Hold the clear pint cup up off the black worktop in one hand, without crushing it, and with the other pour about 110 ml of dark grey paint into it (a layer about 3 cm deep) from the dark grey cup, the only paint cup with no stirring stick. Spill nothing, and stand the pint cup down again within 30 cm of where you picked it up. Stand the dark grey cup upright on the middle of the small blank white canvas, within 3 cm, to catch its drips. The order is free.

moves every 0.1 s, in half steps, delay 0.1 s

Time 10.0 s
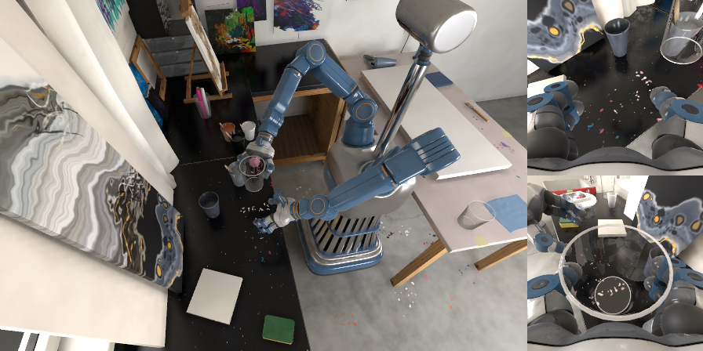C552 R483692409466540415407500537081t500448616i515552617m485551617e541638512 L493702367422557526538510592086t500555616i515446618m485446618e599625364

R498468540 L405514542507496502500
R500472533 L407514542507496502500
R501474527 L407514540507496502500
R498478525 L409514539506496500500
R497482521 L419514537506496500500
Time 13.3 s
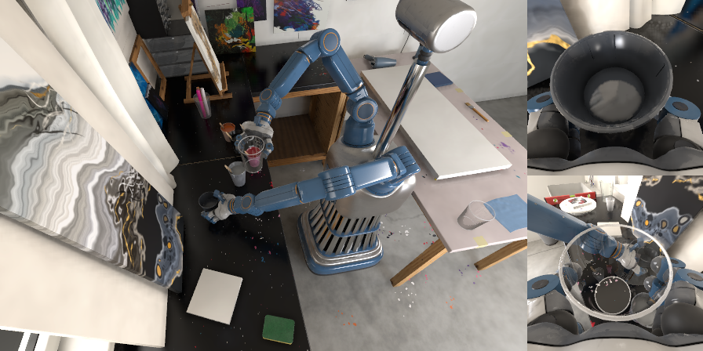C552 R482681422467540414407501536081t500448616i515552617m485550617e554627514 L438732391420553528533500594056t500540617i515459618m485462618e549665371

Lt500492498m500506499
L502498500
Lt500492498i500508499m500507499
Lt500492498
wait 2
R501502498 L502486500
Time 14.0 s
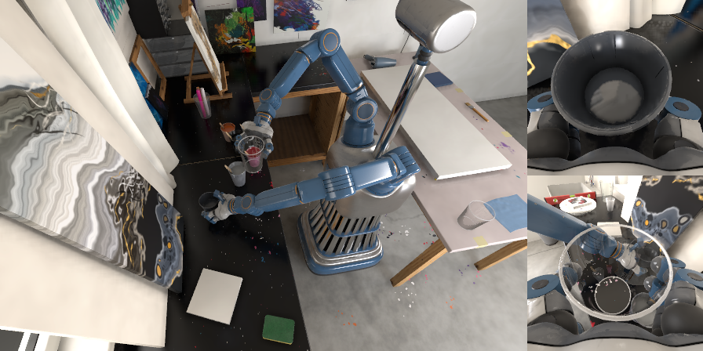C552 R482681422467540414407501536081t500448616i515552617m485550617e554627514 L438732390420553528533500594053t500538616i515461618m485463617e549665370

R500504492 L502470500
R500508485 L502452500
R501512481 L507436496
R500516475 L521422484497502497500
R500518469i500496500 L538418470493504496500
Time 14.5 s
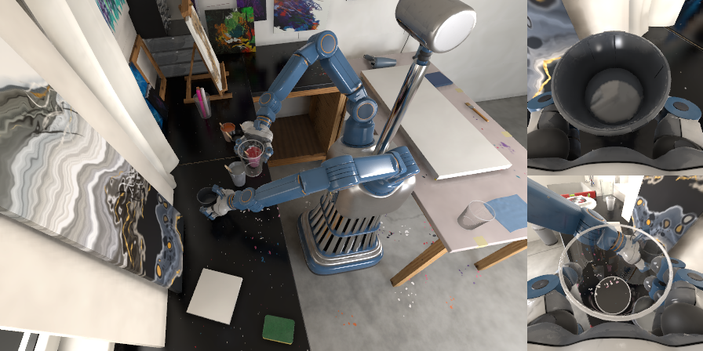C552 R481683419467540414407501536081t500448616i515552617m485550617e552628513 L439720389420553528534500594053t500538616i515461618m485464617e551657374

R499524463 L556430453489506497500
R498526457 L571450439486508495500
R498528451 L576464432486510493500
R498530451502500501500 L578472431485510491500
R497530453 L580474433485510491500
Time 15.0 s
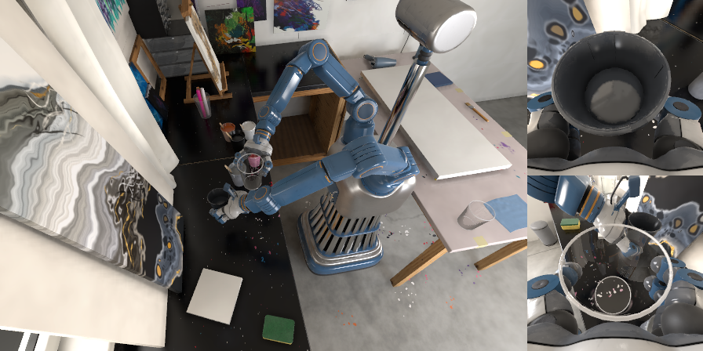C552 R481690408467540414407501536081t500448616i515552617m485550617e544635509 L454706376424559527540509591053t500538616i515461618m485464617e564639374

R498530451 L580472433485510491500
R496530451 L579474431485512491500
R496530451 L578474433486512493500
R498530451 L569474439482514492500
R499530453 L556474451477520491500
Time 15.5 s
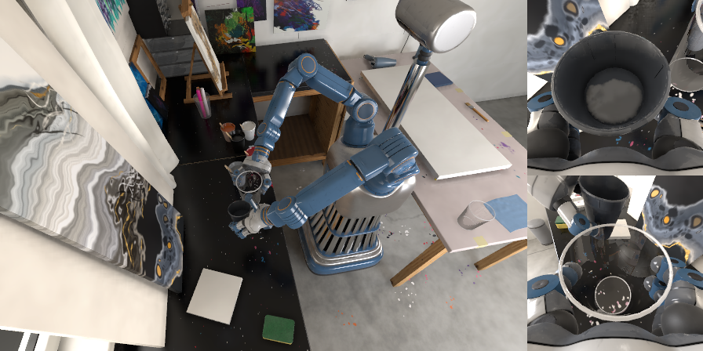C552 R479700393467541415407500536081t500448616i515552617m485550617e533647503 L477698356431568525550519584053t500538616i515461618m485464617e578630370

R495530456 L532478471476524494500
R496528458 L509482487474524494500
R498524459 L494486500474526494500
R498520466 L485488506476526496500
R498516474 L484490508479524497500
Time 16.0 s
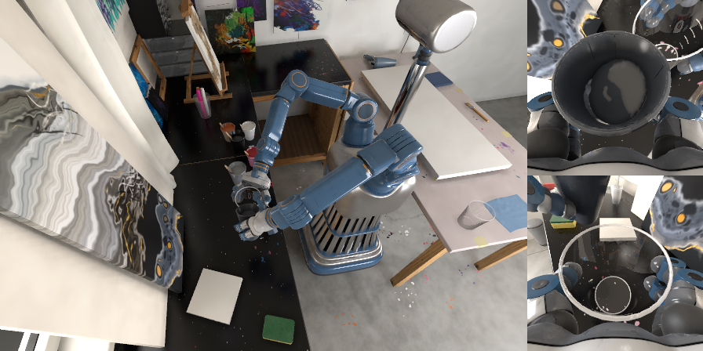C552 R478708381467541415407500536081t500448616i515552617m485550617e526661496 L482693351441578523569533565053t500538616i515461618m485464617e581628372

R501512479 L484490510483520496500
R500508485 L490492509487514497500
R500506490 L494494508491510498500
L497496503
L500498500
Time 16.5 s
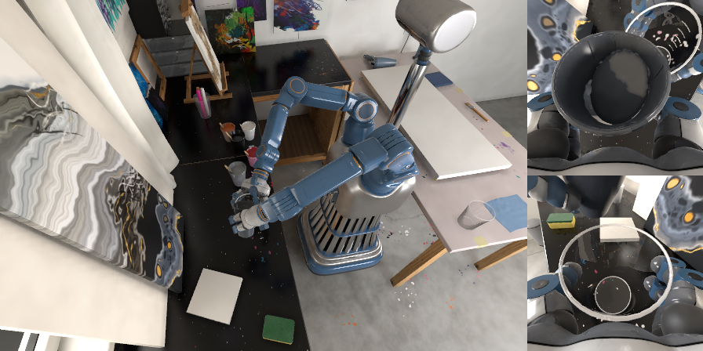C552 R478711377467541415407500536081t500448616i515552617m485550617e524666491 L478691353446582521578539549053t500538616i515461618m485464617e576629374

hold
hold
hold
hold
R502498500
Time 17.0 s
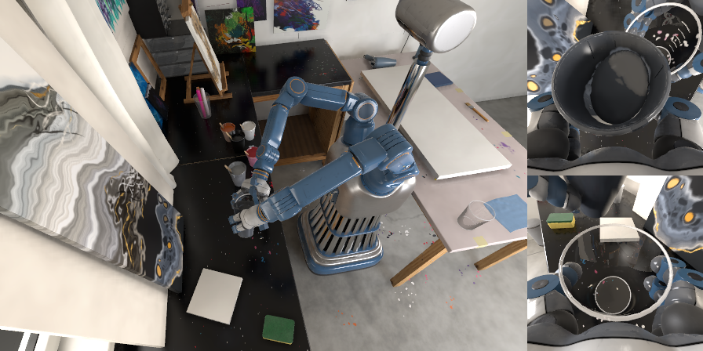C552 R478711377467541415407500536081t500448616i515552617m485550617e524666491 L478691353446582521578539549053t500538616i515461618m485464617e576629374

hold
R502498501
R502498501
hold
hold
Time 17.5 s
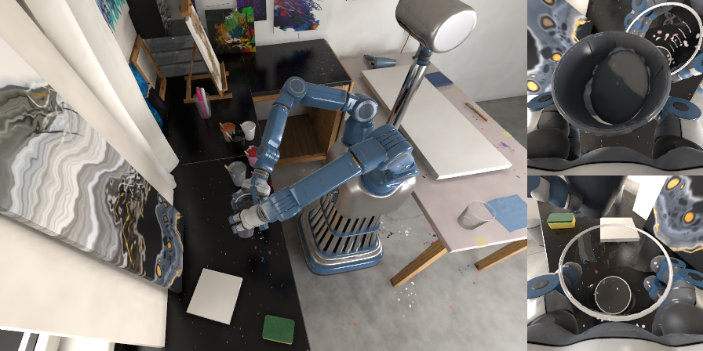C552 R478710377467541415407500536081t500448616i515552617m485550617e524666492 L478691353446582521578539549053t500538616i515461618m485464617e576629374

hold
hold
hold
Rm499498500
hold
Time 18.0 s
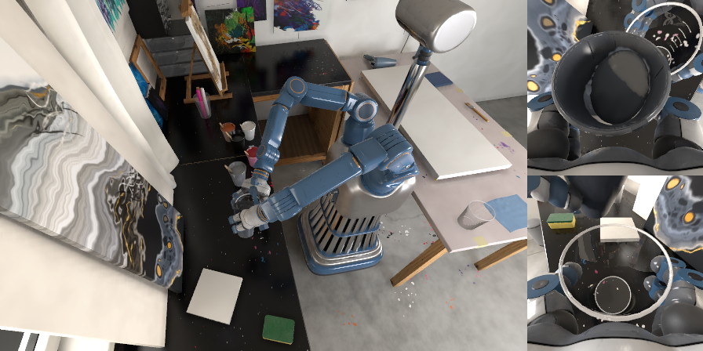C552 R478710377467541415407500536081t500448616i515552617m485550617e524666492 L478691353446582521578539549053t500538616i515461618m485464617e576629374

hold
hold
hold
hold
hold
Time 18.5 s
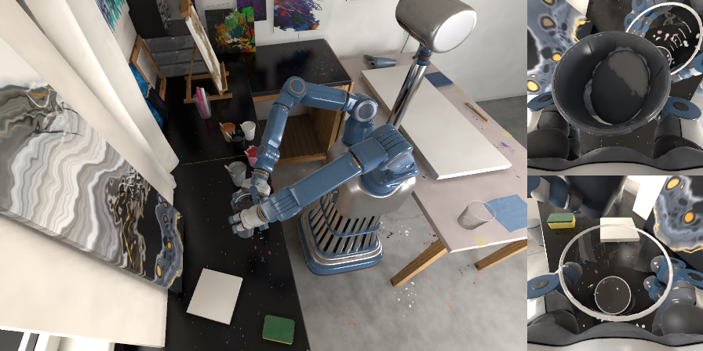C552 R478710377467541415407500536081t500448616i515552617m484550617e524666492 L478691353446582521578539549053t500538616i515461618m485464617e576629374

hold
hold
hold
hold
hold
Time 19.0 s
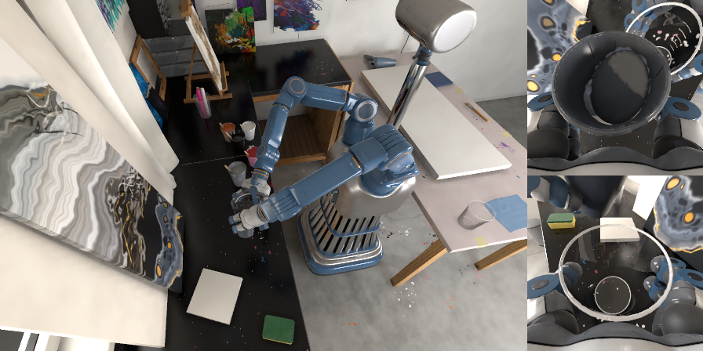C552 R478710377467541415407500536081t500448616i515552617m484550617e524666492 L478691353446582521578539549053t500538616i515461618m485464617e576629374

hold
hold
hold
hold
hold
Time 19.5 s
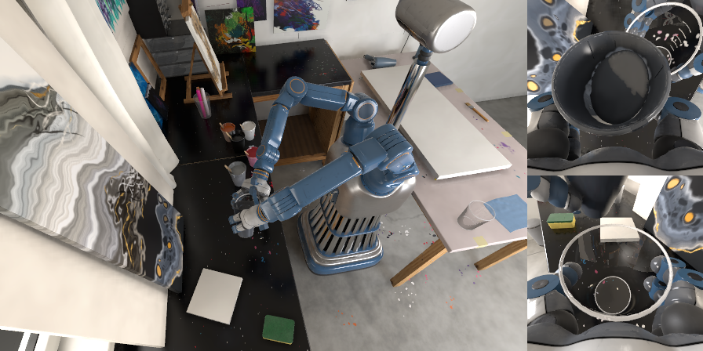C552 R478710377467541415407500536081t500448616i515552617m484550617e524666492 L478691353446582521578539549053t500538616i515461618m485464617e576629374

hold
hold
hold
hold
Rm501498500
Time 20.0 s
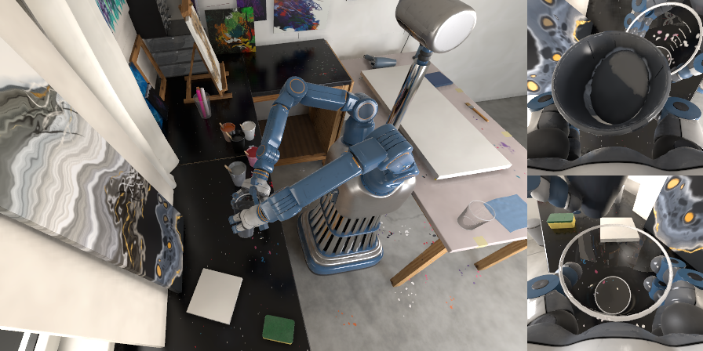C552 R478710377467541415407500536081t500448616i515552617m484550617e524666492 L478691353446582521578539549053t500538616i515461618m485464617e576629374

hold
hold
hold
hold
hold
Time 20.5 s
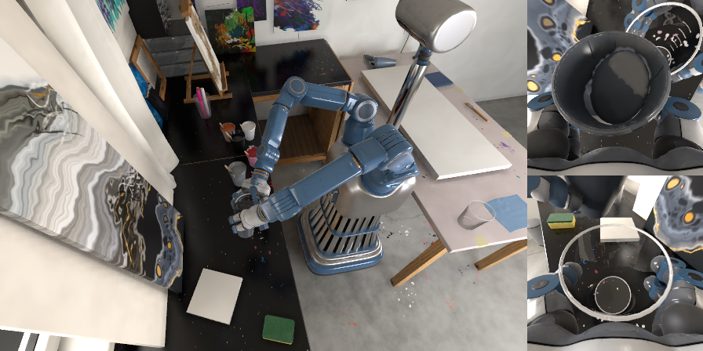C552 R478710377467541415407500536081t500448616i515552617m485550617e524666492 L478691353446582521578539549053t500538616i515461618m485464617e576629374

hold
hold
hold
hold
hold
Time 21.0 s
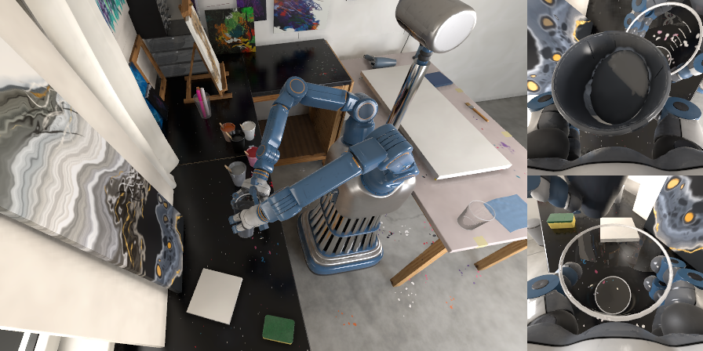C552 R478710377467541415407500536081t500448616i515552617m485550617e524666492 L478691353446582521578539549053t500538616i515461618m485464617e576629374

hold
hold
hold
hold
hold
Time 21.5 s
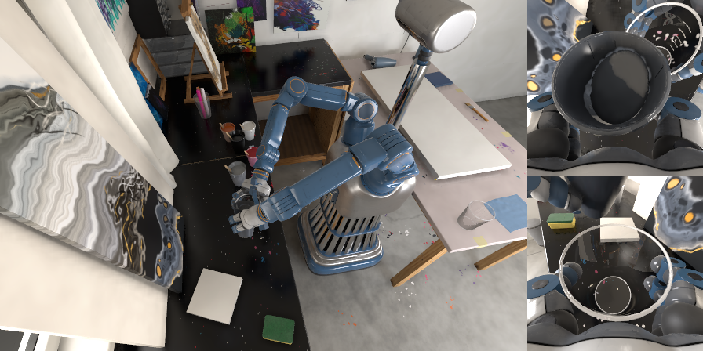C552 R478710377467541415407500536081t500448616i515552617m485550617e524666492 L478691353446582521578539549053t500538616i515461618m485464617e576629374

hold
hold
hold
hold
hold
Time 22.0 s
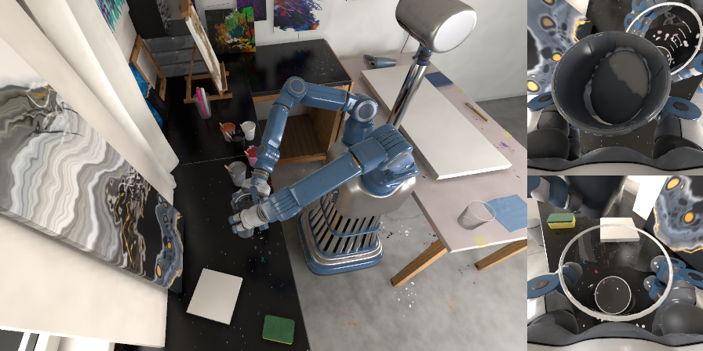C552 R478710377467541415407500536081t500448616i515552617m485550617e524666492 L478691353446582521578539549053t500538616i515461618m485464617e576629374

hold
hold
hold
hold
hold
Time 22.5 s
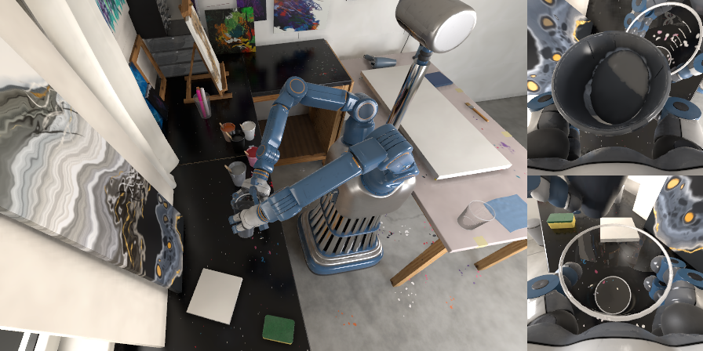C552 R478710377467541415407500536081t500448616i515552617m485550617e524666492 L478691353446582521578539549053t500538616i515461618m485464617e576629374

hold
hold
hold
hold
hold
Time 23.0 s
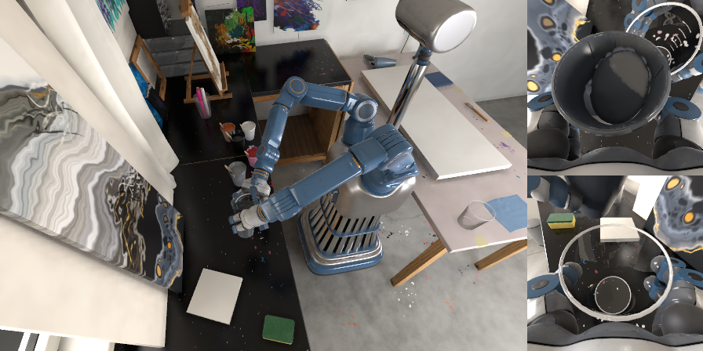C552 R478710377467541415407500536081t500448616i515552617m485550617e524666492 L478691353446582521578539549053t500538616i515461618m485464617e576629374

hold
hold
hold
L499498502496504501500
L495498505492510502500
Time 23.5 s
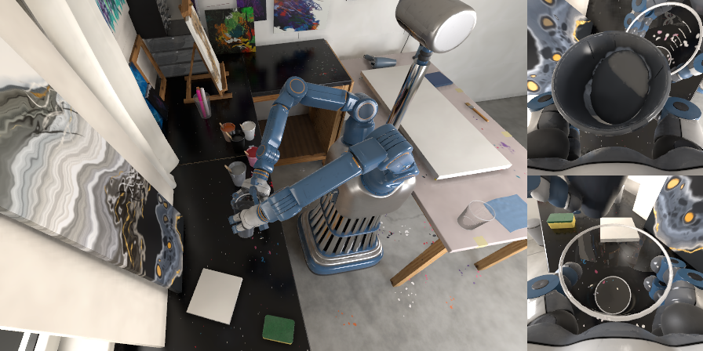C552 R478710377467541415407500536081t500448616i515552617m485550617e524666492 L478691353446582521578539549053t500538616i515461618m485464617e576629374

L490496511488518501500
L485496514484524502500
L483496515481528505500
L483496513481530505500
L484496510481530505500
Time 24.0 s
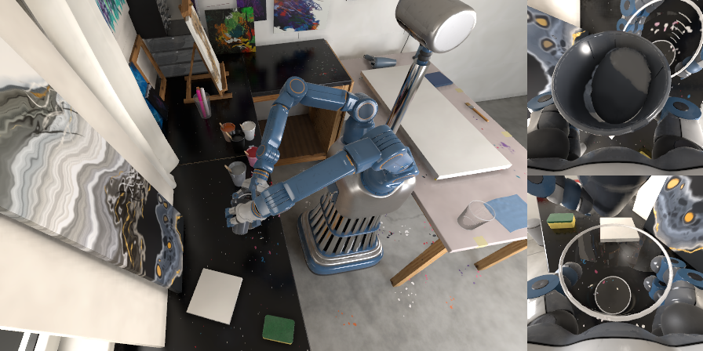C552 R478710377467541415407500536081t500448616i515552617m485550617e524666492 L474691356448583520585547525053t500538616i515461618m485464617e573631374

L484496510481530507500
L484496510482530509500
L485494508482530509500
L485494508482530511500
L486494510482528511500
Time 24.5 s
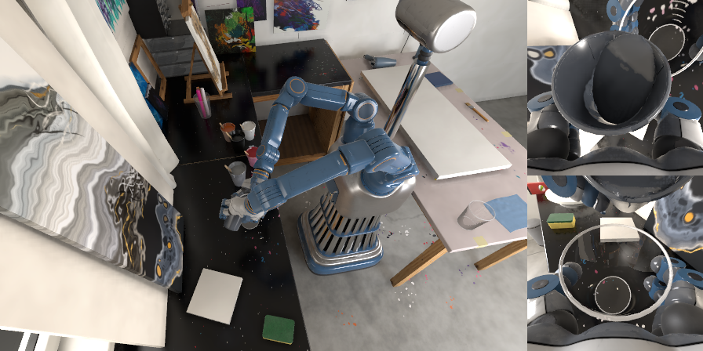C552 R478710377467541415407500536081t500448616i515552617m485550617e524666492 L470690359448583520584554491053t500538616i515461618m485464617e570633374

L486494512483528513500
L486492512483530515500
L488492511485528514500
L491492513485526516500
L493492514484526517500
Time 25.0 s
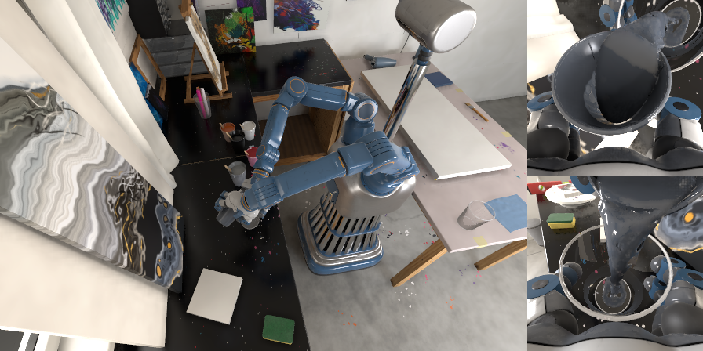C552 R478710377467541415407500536081t500448616i515552617m485550617e524666492 L465689361443580522570560461053t500538616i515461618m485464617e569635373

L495490514485524516500
L497492511491516513500
L500496506494510510500
hold
hold
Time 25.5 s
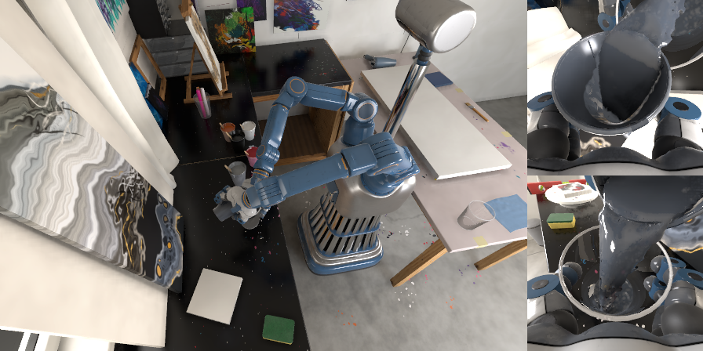C552 R478710377467541415407500536081t500448616i515552617m485550617e524666492 L464688364438575524554563444053t500538616i515461618m485464617e572634371

hold
hold
hold
hold
hold
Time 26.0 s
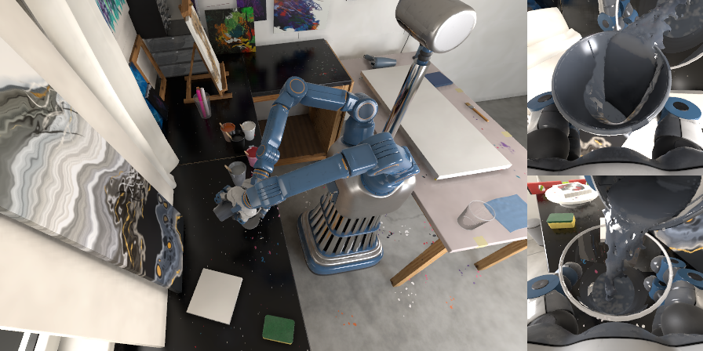C552 R478711377467541415407500536081t500448616i515552617m485550617e524666491 L464688364438575524554563444053t500538616i515461618m485464617e572634371

hold
hold
hold
hold
hold
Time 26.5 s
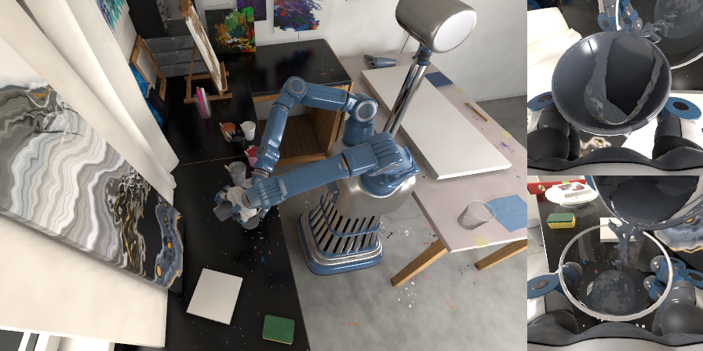C552 R478711377467541415407500536081t500448616i515552617m485550617e524666491 L464688364438575524554563444053t500538616i515461618m485464617e572634371

hold
hold
hold
hold
hold
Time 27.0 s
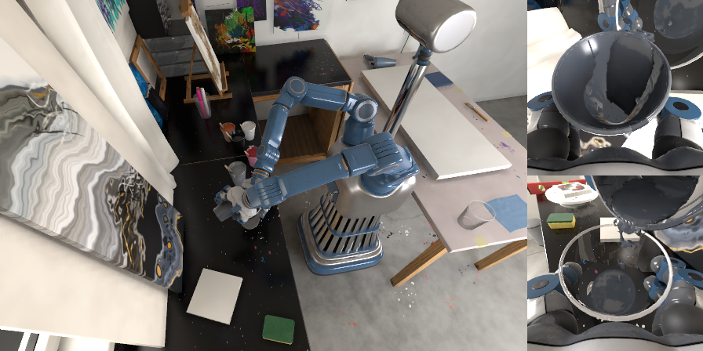C552 R478710377467541415407500536081t500448616i515552617m485550617e524666491 L464688364438575524554563444053t500538616i515461618m485464617e572634371

hold
hold
hold
L501500498501498498500
L503500495504494493500
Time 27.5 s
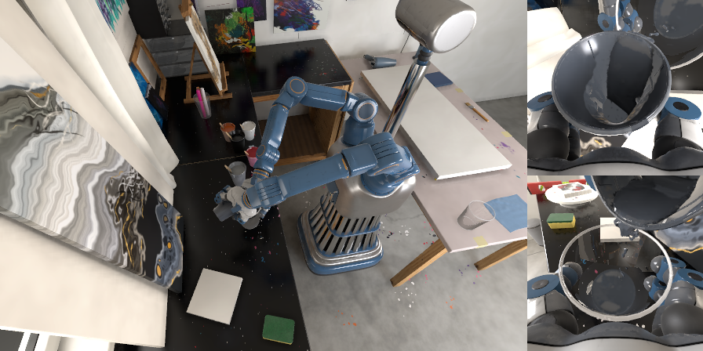C552 R478710377467541415407500536081t500448616i515552617m485550617e524666491 L464688364438575524555563445053t500538616i515461618m485464617e572634371

L504502493508486490500
L506504490511480487500
L510504489515478484500
L512504489515476484500
L512504489515474486500
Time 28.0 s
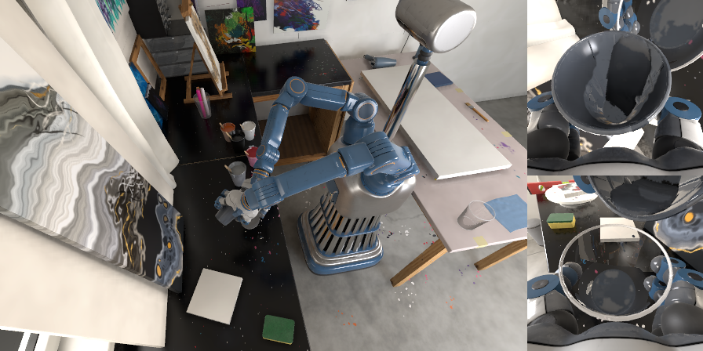C552 R478711377467541415407500536081t500448616i515552617m485550617e524666491 L466689362444580522570560461053t500538616i515461618m485464617e570635373

L514504490516474488500
L515502492516474488500
L516502492516472488500
L516502492516472490500e502494510
L516502492515474492500
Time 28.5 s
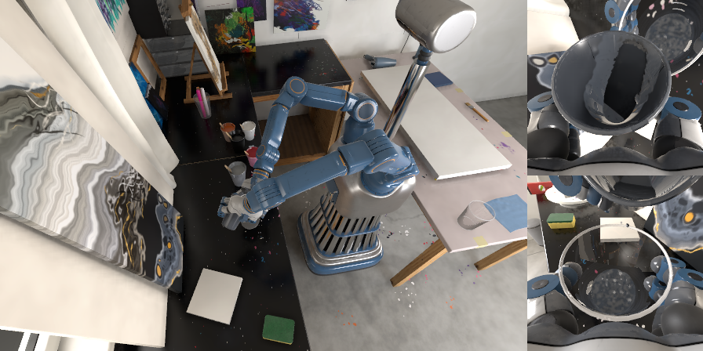C552 R478711377467541415407500536081t500448616i515552617m485550617e524666491 L469690359448583520583554490053t500538616i515461618m485464617e570634374

L517500494515474492500
L516500492517472494500
L517500494517474494500
L515500492515476494500
L511500495512482497500
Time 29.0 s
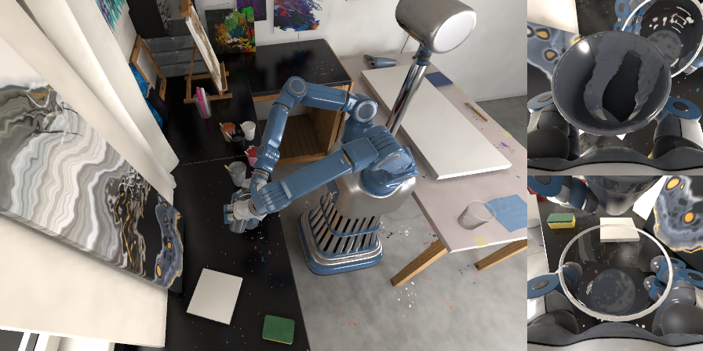C552 R478710377467541415407500536081t500448616i515552617m485550617e524666491 L473691357449584520586548519053t500538616i515461618m485464617e572632375

L508500498508488498500
hold
hold
hold
hold
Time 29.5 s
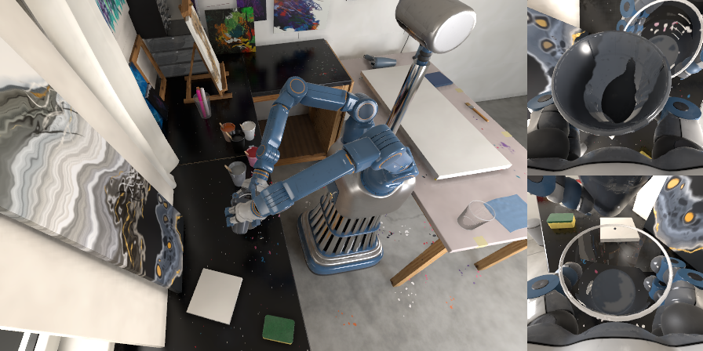C552 R478711377467541415407500536081t500448616i515552617m485550617e524666491 L475691356449583520585545528053t500538616i515461618m485464617e573631375

hold
hold
hold
hold
hold
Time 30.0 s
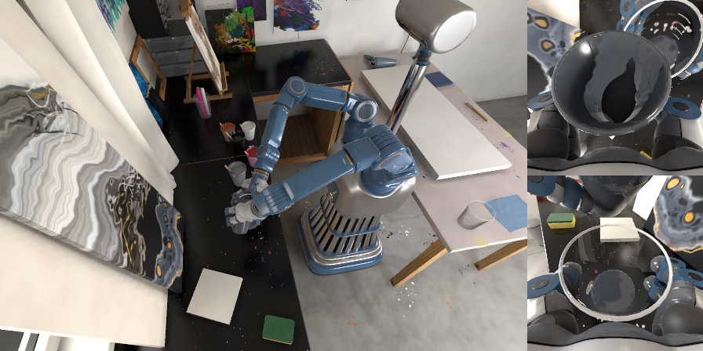C552 R478711377467541415407500536081t500448616i515552617m485550617e524666491 L475691356449583520585545528053t500538616i515461618m485464617e573631375

hold
hold
L506500499502496501500
R502500500 L509500496504492501500
R502502500m499498500 L513500493511488501500
